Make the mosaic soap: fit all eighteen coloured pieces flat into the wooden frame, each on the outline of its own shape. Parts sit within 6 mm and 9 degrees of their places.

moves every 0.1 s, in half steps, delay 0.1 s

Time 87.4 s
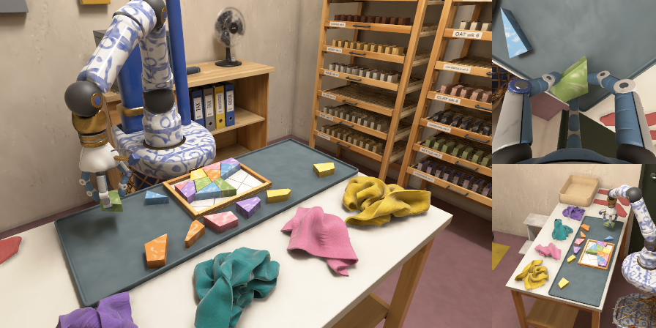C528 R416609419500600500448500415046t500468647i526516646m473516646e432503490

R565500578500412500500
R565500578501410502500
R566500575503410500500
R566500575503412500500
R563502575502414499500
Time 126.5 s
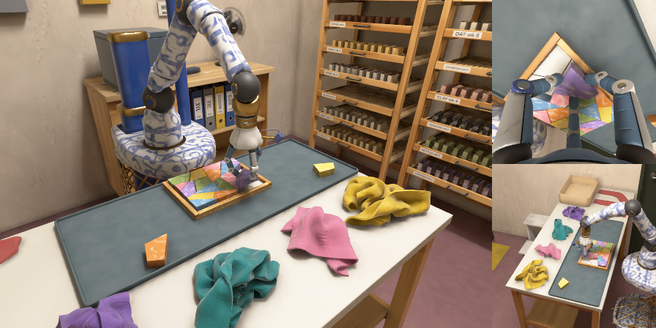C528 R498613452500600500440500420039t500472646i524514646m476513646e459506508

R500504497503502500500
R500508497
R500510500504500502500
R498510501
R496508501i491496497m508497498
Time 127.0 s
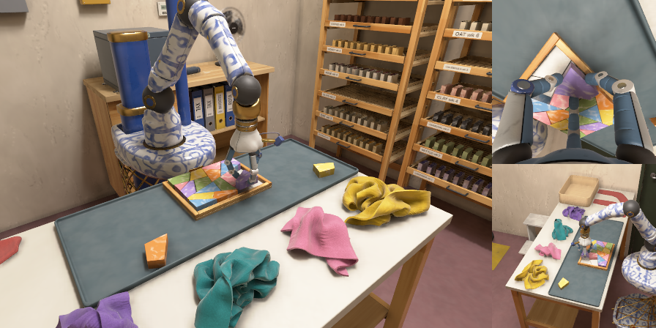C528 R498615452499600502440501420039t500472646i524514646m476513646e460507507

R494506502
R496504501
R497506500
R497508500
hold
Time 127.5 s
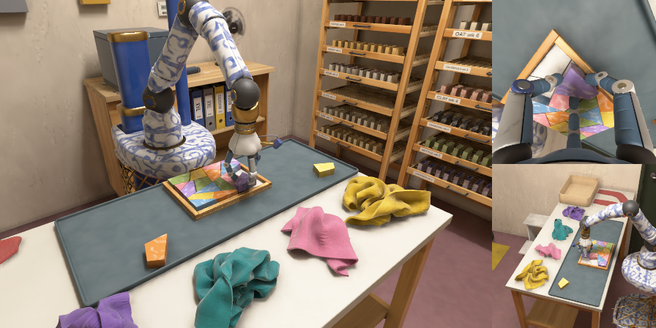C528 R497617452499600502440501420039t500472646i524514646m476514646e461507506

R500502500
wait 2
R500498500
hold
Rt500503499i493497498m506497498
R500500500t500501499i498499499m502499499
R500502500t500499500i501500500m499500500
Rt500499500i501501500m499501500
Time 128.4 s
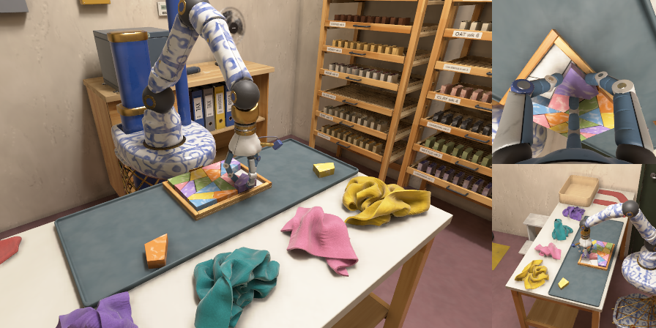C528 R497617452499600502440501420040t500472646i524514646m476514646e461508506

Rt500498500i501501500m498501500
R500496500t500498500i502501500m498502500
R501492502t500494500i505503500m494504500
R509482505497498500500t500489500i510506500m490506500
R523476509497496500500t500488500i511506500m489506500
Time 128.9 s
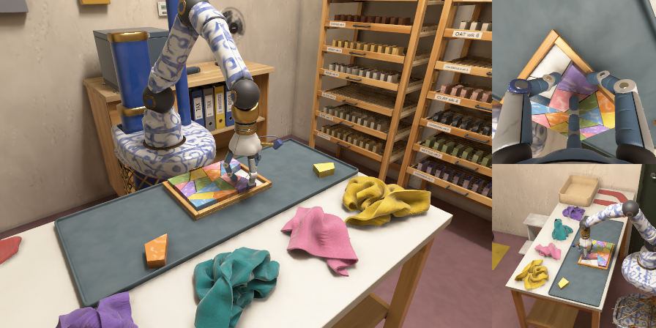C528 R497616452499600502440501420050t500467646i529517646m472517646e460507507

R546480521499490498500
R570488530500486500500
R588494536500484500500
R598498543500482500500
R600500544500480497500
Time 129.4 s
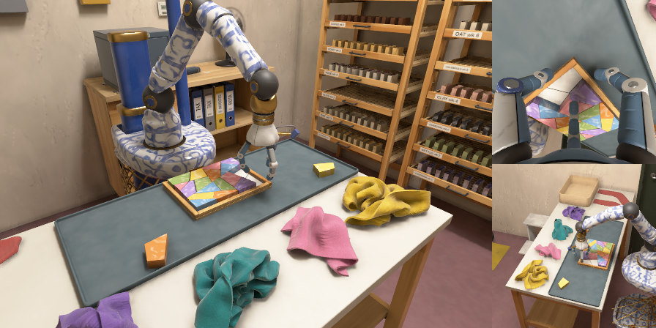C528 R517612460498600501451500413071t500457646i538522646m462522646e467511510

R603500545500480497500
R603500545499482498500
R603502545499480498500
R600506544500480497500
R597510541500482497500
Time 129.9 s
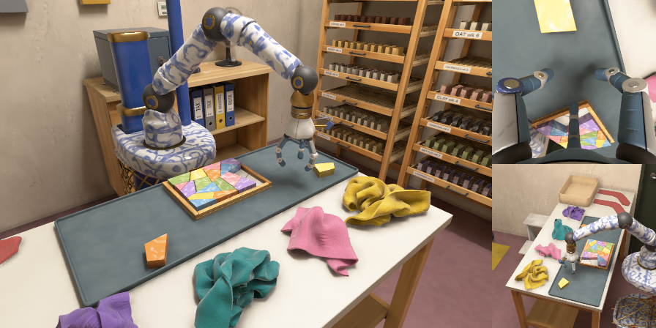C528 R545613473499600500468500405071t500457646i538522646m462522646e481522512

R585514536499484498500
R566518529499486498500
R541514518500492497500
R519508507500496497500
R507502502
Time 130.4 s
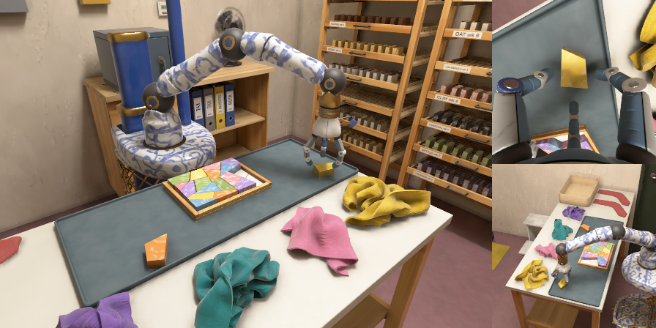C528 R561617479500600500478500403071t500457646i538522646m462522646e489533512

hold
hold
hold
hold
hold
R499510498t500502500i498499500m502499500
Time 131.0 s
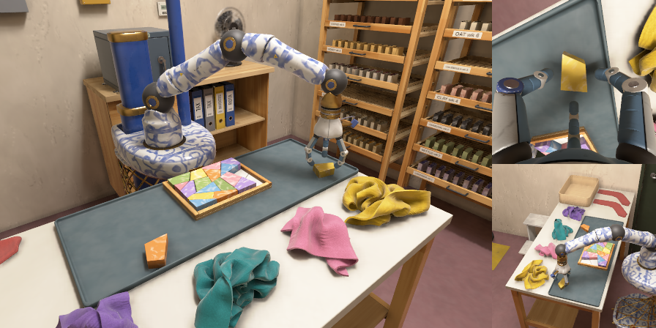C528 R561617479500600500478500402071t500457646i538522646m462522646e489533512

R497520500t500508500i493496500m507496500
R500524500t500511500i490494500m510494500
R500520500t500508500i493496500m507496500
R500514500t500503499i495497499m505497499
Rt500501500i499499500m501500500
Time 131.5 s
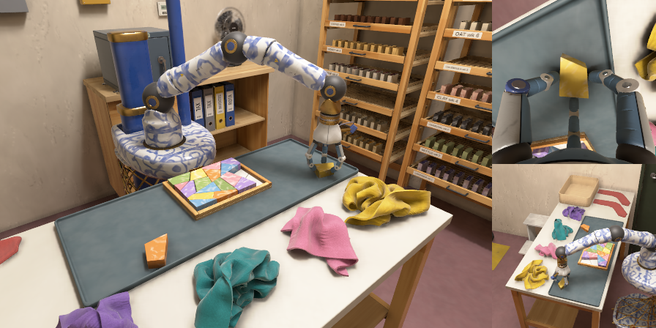C528 R561622479500600500478500402051t500467646i529517646m471516646e490534512

Ri499499500m501500500
R500500500t500504500i495497499m505497499
Rt500506499i491495498m508495498
hold
Rt500506498m507496498
hold
R500498500
R500490500
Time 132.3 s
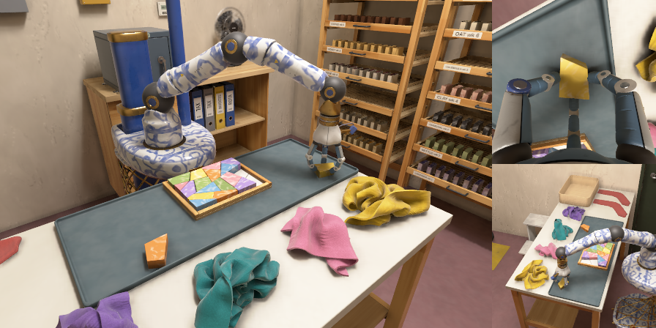C528 R561622479500600500478500402047t500468646i527516646m473516646e490535512

R497478500
R492456499500498500500
R482438497500494500500
R456448495500486500500e468450511
R433468491500478500500
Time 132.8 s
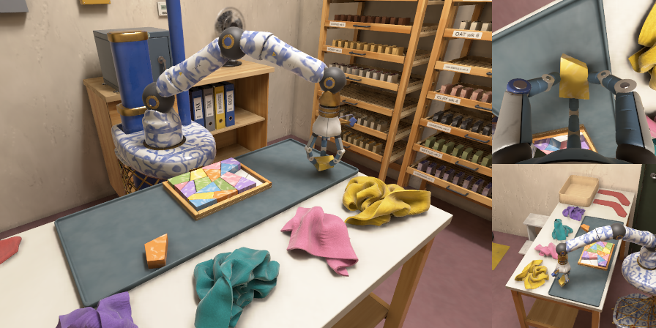C528 R556611479500600500483500401047t500468646i528516646m473516646e485527514

R410484489500472500500
R396494485501466502500
R389498486500464503500
R386500486498462501500
R385500484500462503500
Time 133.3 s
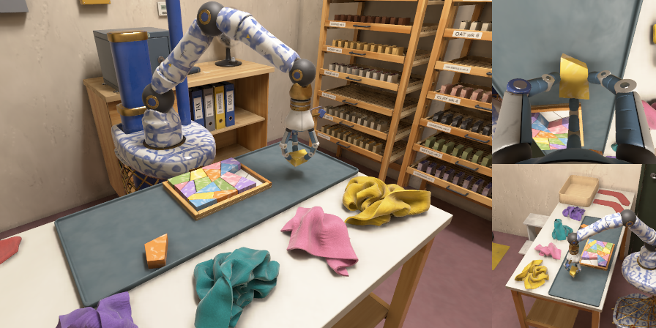C528 R532609476501600500511500401047t500468646i528516646m473516646e466509514

R386500486501464502500i493494497m508497498
R389504486501464502500
R392508486500464503500
R408512486500468503500
R429512489500476503500
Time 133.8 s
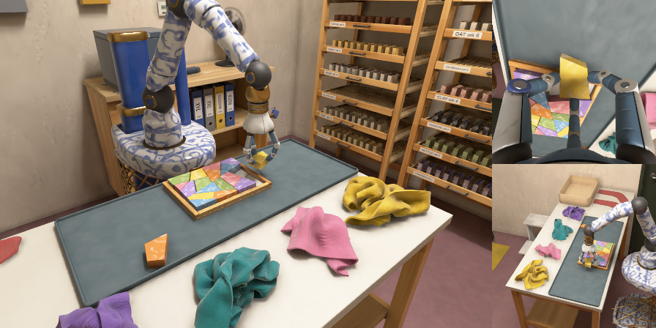C528 R502611472501600500544500410047t500468646i528515646m474516646e448500513

R454508492500486503500i491496497m506496498
R476504496500492500500
R492502499500496500500
hold
hold
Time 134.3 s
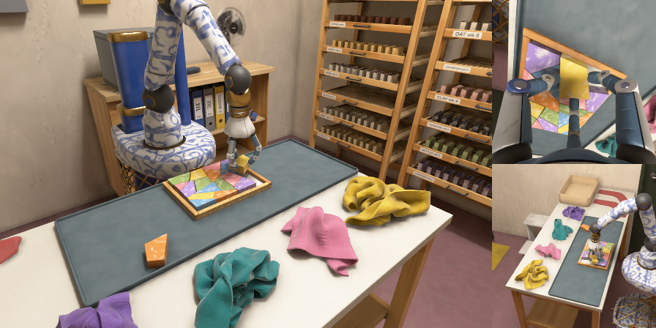C528 R493613471501600500553500415047t500468646i528516646m473516646e445499513

hold
hold
R500500500
R500504497500502503500
R500508497498502504500
R502510499
